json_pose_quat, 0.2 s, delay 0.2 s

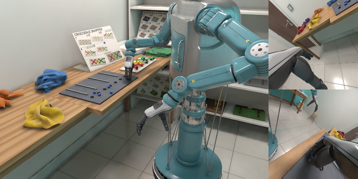R 371 -203 26, 0 1 -100, 41 91 1, 7, tips 15 35 124, 24 57 125, 6 59 125. L 348 400 27, 0 0 -100, -100 0 0, 96, tips 15 12 123, 21 -106 124, 4 -106 125. Base. Camera 540 1181 569, -13 -90 -41, -99 14 0
{"right": {"position": [0.371, -0.203, 0.026], "rotation": [0.001, -0.208, -0.978, -0.005], "gripper": 0.007, "thumb": [0.015, 0.035, 0.124], "index": [0.024, 0.057, 0.125], "middle": [0.006, 0.059, 0.125]}, "left": {"position": [0.348, 0.400, 0.027], "rotation": [0.000, -0.707, 0.707, 0.000], "gripper": 0.096, "thumb": [0.015, 0.012, 0.123], "index": [0.021, -0.106, 0.124], "middle": [0.004, -0.106, 0.125]}, "base": [0.000, 0.000, 0.000]}

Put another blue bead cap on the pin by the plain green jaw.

{"right": {"position": [0.365, -0.225, 0.064], "gripper": 0.000, "thumb": [0.016, 0.043, 0.122], "index": [0.023, 0.052, 0.124], "middle": [0.007, 0.054, 0.123]}}
